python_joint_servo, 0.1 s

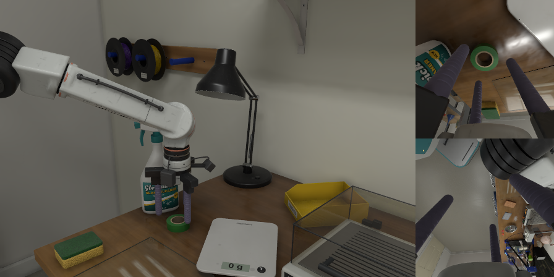R joints 151 6 78 66 93 142 -171, 429 67 519, 0 0 -100, 0 100 0, 116. L joints 120 -13 -31 67 55 -76 -137, 732 325 49, -4 6 -100, 70 -71 -7, 80. Torso joints 605. Camera 946 -500 520, -15 94 -31, 99 15 -1
right.servo_j([2.638, 0.107, 1.364, 1.159, 1.620, 2.480, -2.983])
right.gripper.move(0.116)
left.servo_j([2.095, -0.225, -0.550, 1.168, 0.952, -1.331, -2.388])
left.gripper.move(0.080)
torso.move(0.605)

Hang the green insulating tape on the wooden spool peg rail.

left.servo_j([2.074, -0.220, -0.544, 1.172, 0.944, -1.300, -2.402])
